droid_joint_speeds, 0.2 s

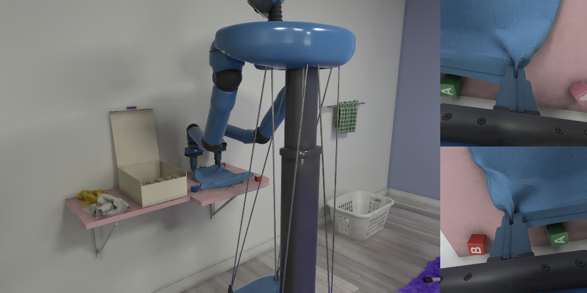R joints -11 29 72 -1 -97 11, 620 -114 58, 4 0 -100, 0 100 0, 4. L joints -17 30 69 -1 -96 17, 619 64 58, 5 0 -100, 0 100 0, 4. Torso joints 704. Base. Camera -892 1002 556, 78 -59 -21, -60 -80 -1

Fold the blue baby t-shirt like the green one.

[0.02, 0.17, -0.45, 0.02, 0.18, -0.01, 0.96, 0.02, 0.18, -0.46, 0.03, 0.20, -0.01, 0.96, 0.000, 0.000, 0.000, 0.00]
